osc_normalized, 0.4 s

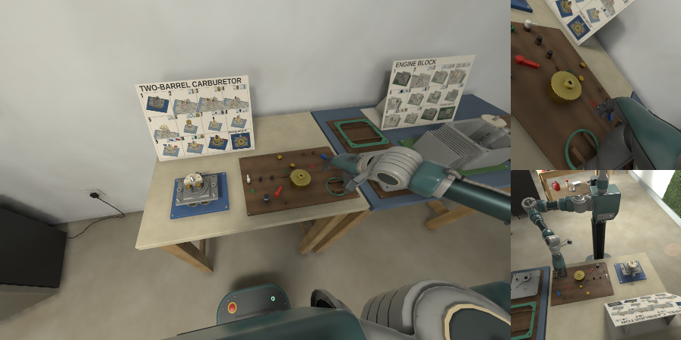R 416 -357 61, 5 -13 -99, 97 26 2, 88, tips 15 -5 124, 24 98 125, 6 98 125, -10 40 66, -22 39 60. Base. Head -10 52. Camera 125 -19 555, 61 -10 -79, -17 -98 0

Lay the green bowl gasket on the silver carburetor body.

[-0.010, -0.133, -0.129, -0.049, -0.011, -0.227, -0.82, 0.000, 0.000, 0.000, 0.000, 0.000, 0.000, 0.000, 0.000, 0.000, 0.000, 0.000, 0.000, 0.000, 0.000, 0.000, 0.000, 0.000, 0.000, 0.000, 0.000]
